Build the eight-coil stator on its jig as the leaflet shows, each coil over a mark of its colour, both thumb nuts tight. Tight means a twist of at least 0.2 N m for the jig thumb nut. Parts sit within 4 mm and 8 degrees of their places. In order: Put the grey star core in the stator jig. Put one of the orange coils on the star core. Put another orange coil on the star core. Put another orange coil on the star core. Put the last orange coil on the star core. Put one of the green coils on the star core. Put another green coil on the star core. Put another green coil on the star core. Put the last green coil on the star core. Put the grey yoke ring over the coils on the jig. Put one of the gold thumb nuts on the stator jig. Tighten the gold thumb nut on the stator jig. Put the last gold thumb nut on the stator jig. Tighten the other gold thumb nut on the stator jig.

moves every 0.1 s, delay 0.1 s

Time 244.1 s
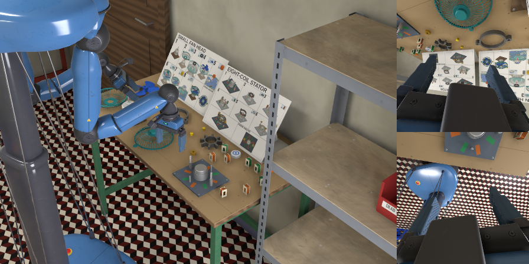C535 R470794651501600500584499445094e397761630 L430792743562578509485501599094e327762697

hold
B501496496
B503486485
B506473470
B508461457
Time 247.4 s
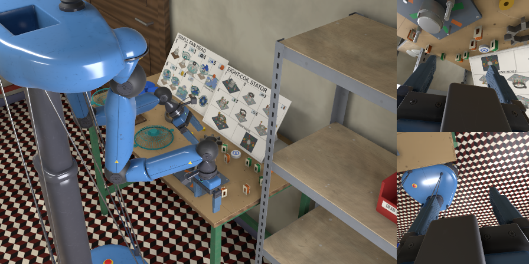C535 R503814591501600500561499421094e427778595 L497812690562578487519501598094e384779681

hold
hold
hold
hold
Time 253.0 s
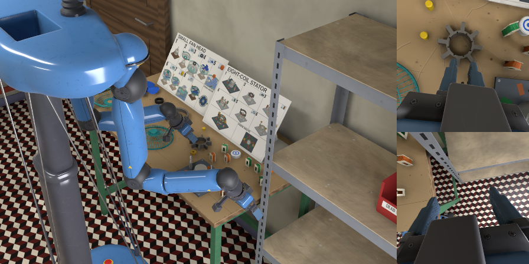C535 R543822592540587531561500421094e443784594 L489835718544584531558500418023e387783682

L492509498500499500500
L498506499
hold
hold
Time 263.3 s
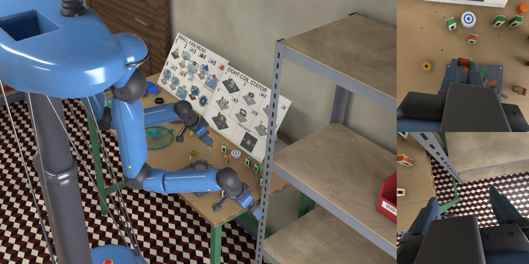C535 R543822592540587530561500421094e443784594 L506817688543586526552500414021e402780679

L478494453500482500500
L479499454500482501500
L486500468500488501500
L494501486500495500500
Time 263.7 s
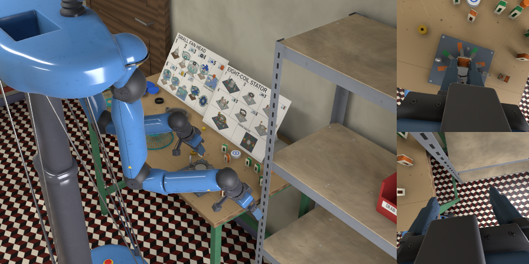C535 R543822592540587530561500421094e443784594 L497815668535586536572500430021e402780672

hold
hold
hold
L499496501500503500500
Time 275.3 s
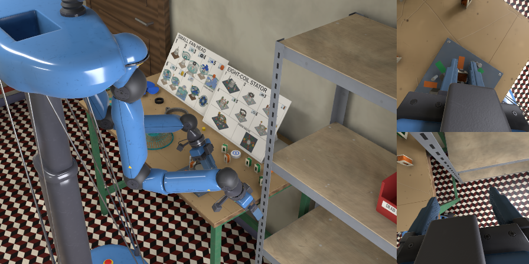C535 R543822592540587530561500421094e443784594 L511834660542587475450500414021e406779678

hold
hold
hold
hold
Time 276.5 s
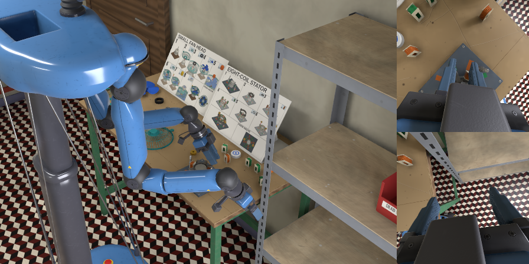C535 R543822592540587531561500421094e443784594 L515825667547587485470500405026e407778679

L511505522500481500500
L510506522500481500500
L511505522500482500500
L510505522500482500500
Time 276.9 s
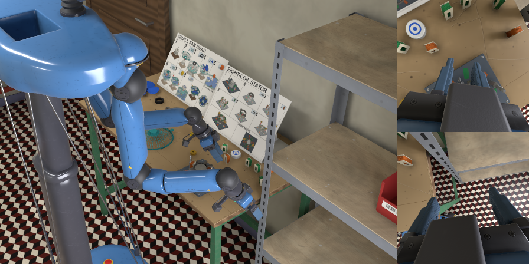C535 R543822592540587530561500421094e443784594 L520828677549587499498500400034e410777679

L510506522501481499500
L510506522501481499500
L510505521500482500500
L510504521500482500500
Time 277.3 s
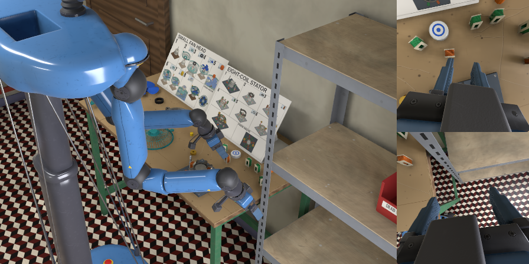C535 R543822592540587530561500421094e443784594 L525831687548587513526500404034e415775679

L508504518500485500500
L505503512500489500500
L502501507500494500500
hold
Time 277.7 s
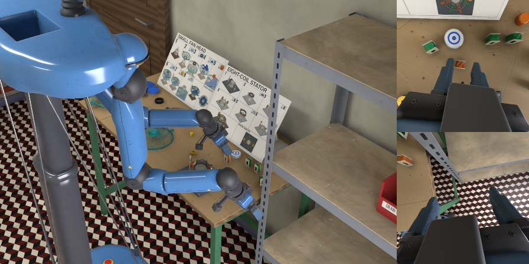C535 R543822592540587530561500421094e443784594 L528833694544587522545500411034e422772680

L500499500
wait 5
L500500499
hold
hold
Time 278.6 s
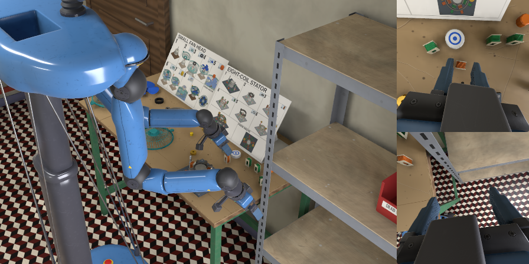C535 R543822592540587530561500421094e443784594 L528833694544587523546500411034e422771680

hold
L502504502501499500500
L504509504
L507515505
L508518505
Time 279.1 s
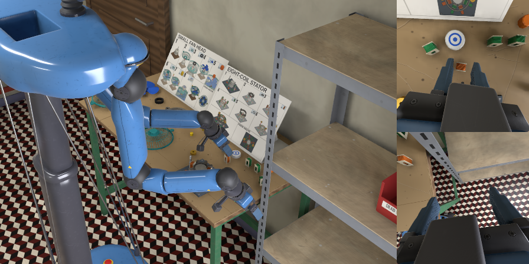C535 R543822592540587530561500421094e443784594 L529835695544587524547501412034e424770680

L507514504
L504510503
L502504502
hold
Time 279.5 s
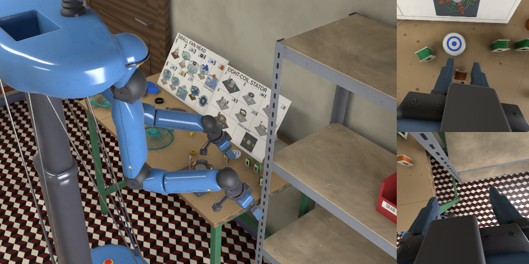C535 R543822592540587530561500421094e443784594 L532841696544587524547501412034e429767681

L500499500
L500500500500500500466
L500500500
hold
hold
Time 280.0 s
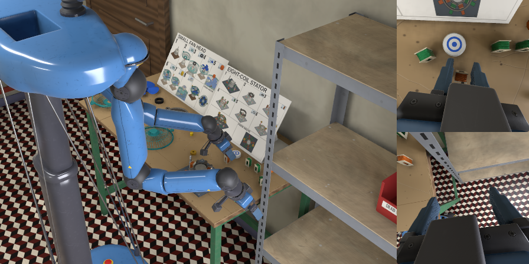C535 R543822592540587530561500421094e443784594 L532841697544587524547501412034e430766681

hold
hold
hold
hold
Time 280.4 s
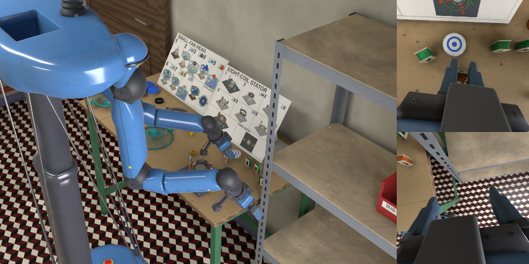C535 R543822592540587530561500421094e443784594 L532841697544587524547501412021e430767681

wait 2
L500492500
L500485500
L496480498500497500500
L492478496500494500500
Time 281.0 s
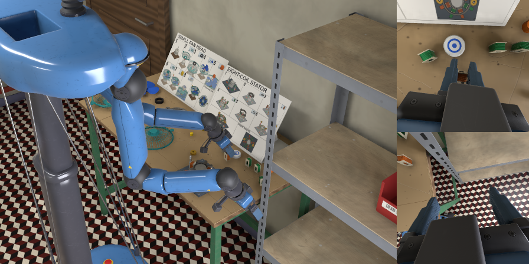C535 R543822592540587530561500421094e443784594 L532837697544587524547500412021e429767681

L487483494500490499500
L482491492500486500500
L479498491500484500500
L478500491500484500500
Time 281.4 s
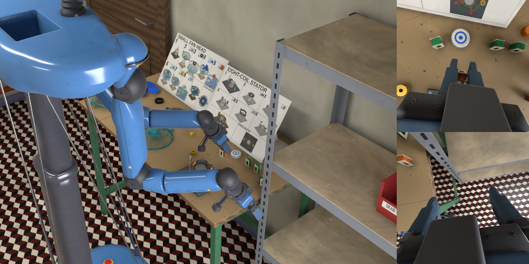C535 R543822592540587531561500421094e443784594 L525831694540586531562500421021e423771679

L479501490500484500500
L479501490500484500500
L480501491500485500500
L481501491500486500500
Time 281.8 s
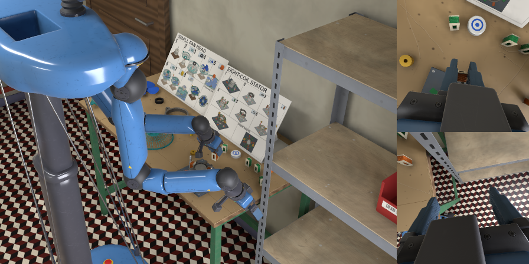C535 R543822592540587530561500421094e443784594 L516831689531586539579499438021e419773675

L486501494500490501500
L492500496500494501500
L497500498500497500500
hold
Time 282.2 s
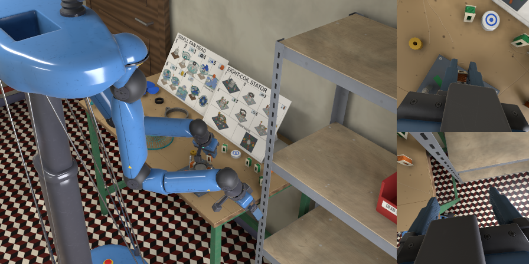C535 R543822592540587531561500421094e443784594 L511832687525586543586500450021e417774674

hold
hold
L497502497
L495504495500500501500
L494504493
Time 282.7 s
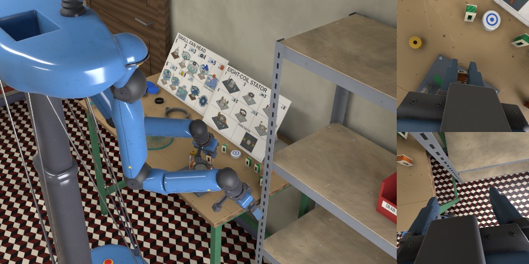C535 R543822592540587530561500421094e443784594 L510832686525586543587500450021e417774673

L495502493
L495501492
L494500491
L494500490
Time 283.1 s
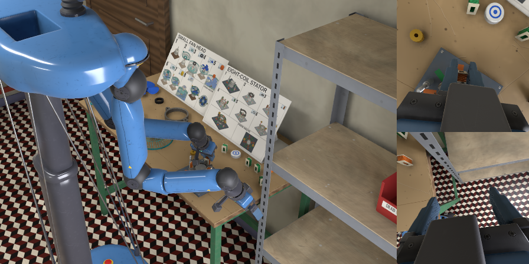C535 R543822592540587530561500421094e443784594 L508834683525587544587501450021e415775672

L495500492
L497499495
hold
hold
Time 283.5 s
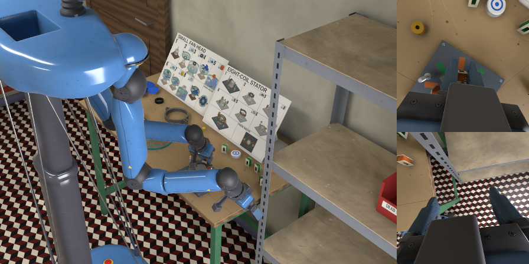C535 R543822592540587531561500421094e443784594 L506834680525587544587501450021e414775671

L500500500
L500500500500500500510
L500500500500500500505
hold
hold
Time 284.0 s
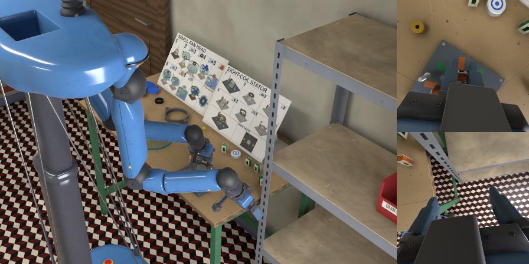C535 R543822592540587530561500421094e443784594 L506834680524587543587501450026e414775671

hold
hold
R500500501500500500460 L500497500
R499501507500500500460 L500485500
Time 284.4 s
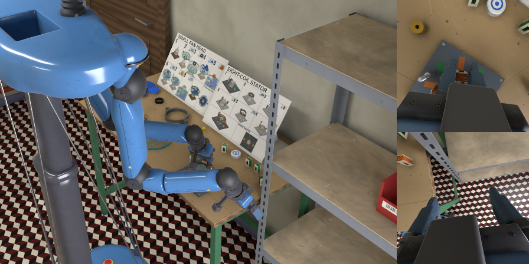C535 R543822592540587530561500421094e443784594 L506834680524587543587501450026e414775671

R499503515500501500460 L499474502500501500500
R498506527499501501500 L494475514500505500500
R497508539499501501460 L489483528501509500500
R497509546499502501461 L484491541501512499500
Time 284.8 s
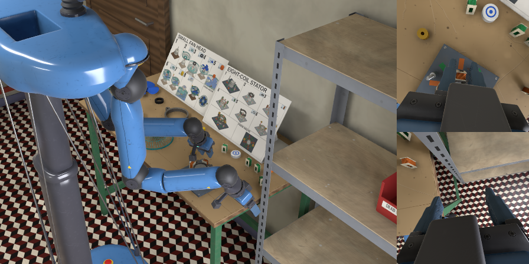C535 R542824599539587530560500420073e441784594 L505825682526587542585500447026e411777673

R497509548 L482496548501514499500
R497510548500502501500 L482499550502515499500
R497510547500502501500 L482499549502515499500
R498510546499502501500 L482498548501515499500
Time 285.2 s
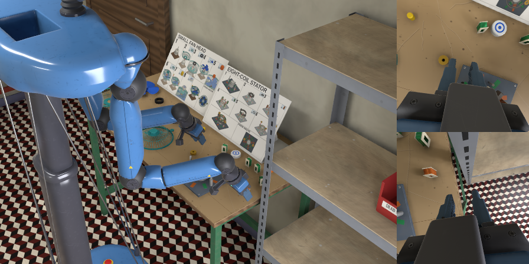C535 R541828620539588527558500418034e439784594 L498823702536586537572500431026e398781680

R498509542 L482498548501515498500
R498506532500501501500 L482498547501515498500
R498503520 L483498544502514499500
R499502509 L487499533502511499500
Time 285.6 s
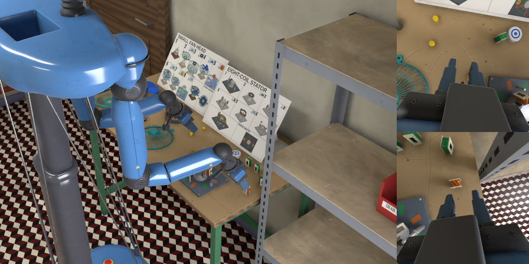C535 R540832638538589525556499417034e443784595 L490822723545584528554499416026e387783683

L492499521501507499500
L496499510
hold
hold
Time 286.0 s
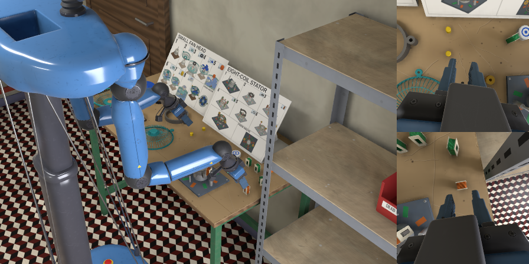C535 R540832640538589525556500417034e444784595 L486821733550583524544500410026e385783684

hold
R501504502
R503509504
R506515505500501501500
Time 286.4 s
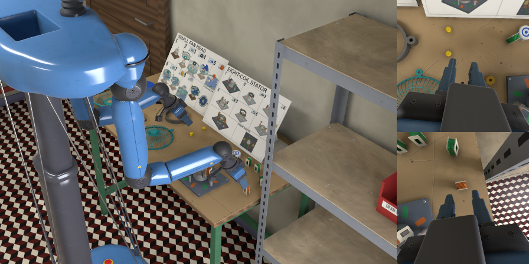C535 R540833640538589525556500417034e444784595 L486821733549583524544500410026e385783684

R507518506
R506515505
R504510503
R502505501
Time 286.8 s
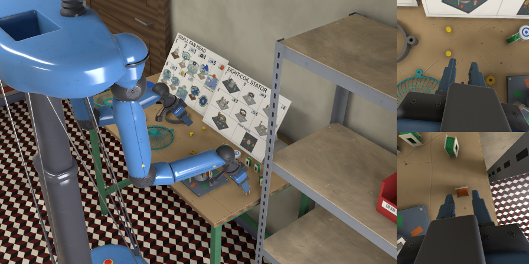C535 R543840643537589525555500416034e447784596 L486821733549583524544500410026e385783684

hold
hold
R500499500500500500466
R500500500
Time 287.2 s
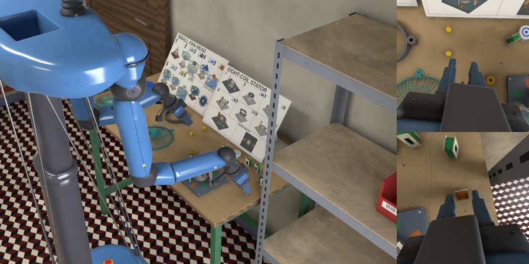C535 R543841643537589525555500416034e448784597 L486821733549583524544500410026e385783684

hold
hold
hold
hold
hold
